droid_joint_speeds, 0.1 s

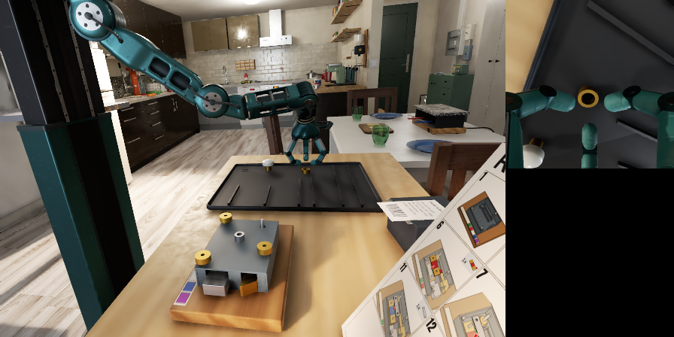R joints -24 44 52 38 -84 106, 551 283 837, 0 0 -100, 14 -99 0, 38, tips 0 -27 136, 24 14 136, -23 14 137. Torso joints 664. Base. Camera 698 -647 1154, -32 89 -33, 95 32 -7

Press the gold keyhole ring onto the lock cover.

[0.00, 0.06, -0.41, 0.03, 0.27, -0.22, 0.74, 0.000, 0.000, 0.000, 0.000, 0.000, 0.000, 0.000, 0.000, 0.000, 0.000, 0.000, 0.000, 0.00]
